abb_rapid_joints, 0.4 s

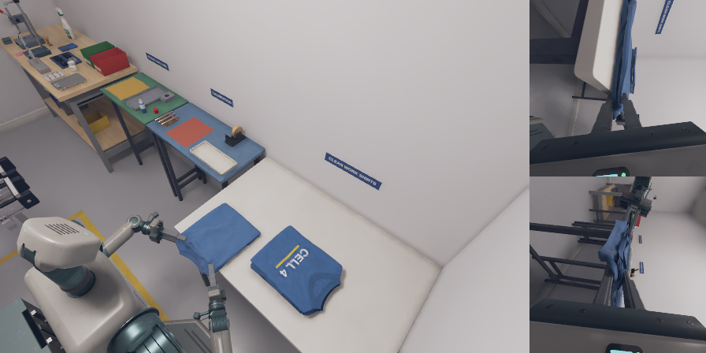R joints -3 32 -51 113 -151 1 -100, 412 33 13, 56 82 -11, 9 7 99, 22. L joints -18 23 14 102 -74 73 -169, 420 248 12, 43 -89 -17, 22 -8 97, 20. Torso joints 761. Base. Camera 137 -529 1276, 51 44 -74, 66 -76 0
T_ROB_R: MoveAbsJ [-3.3,32.4,-51.5,113.4,-151.0,1.4,-100.1], vmax, fine, tool0;
T_ROB_R: g_MoveTo 21.7;
T_ROB_L: MoveAbsJ [-18.2,23.0,14.5,102.2,-74.1,72.5,-168.8], vmax, fine, tool0;
T_ROB_L: g_MoveTo 20.1;
Set_torso [760.6];
Set_base [0.0,0.0,0.0];

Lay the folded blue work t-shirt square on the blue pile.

T_ROB_R: MoveAbsJ [-3.3,32.3,-51.5,113.4,-151.0,1.5,-100.1], vmax, fine, tool0;
T_ROB_R: g_MoveTo 11.7;
T_ROB_L: MoveAbsJ [-18.2,22.9,14.6,102.2,-74.1,72.5,-169.2], vmax, fine, tool0;
T_ROB_L: g_MoveTo 10.1;
Set_base [-0.1,0.0,0.0];
